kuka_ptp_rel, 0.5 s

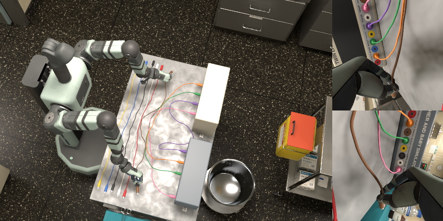R joints 120 -8 -14 117 15 44 -22, 519 -358 60, 21 -68 -70, 95 31 -2, 0, tips 12 32 105, 13 47 106, 6 37 59, -8 34 52. L joints 122 0 -1 118 29 44 -23, 517 333 61, 21 68 -70, -95 30 1, 0, tips 13 -31 105, 14 -47 106, 6 -37 59, -8 -35 51. Torso joints 750. Base. Camera 720 -692 2026, -7 37 -92, 97 25 2

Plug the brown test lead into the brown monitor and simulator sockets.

R: PTP_REL {A1 1.27, A2 -0.81, A3 -10.23, A4 -5.55, A5 -40.01, A6 -3.31, A7 -40.44}
R: GRIP(0.6)
L: PTP_REL {A1 3.90, A2 -3.09, A3 -5.48, A4 -3.00, A5 -37.74, A6 -1.65, A7 -38.44}
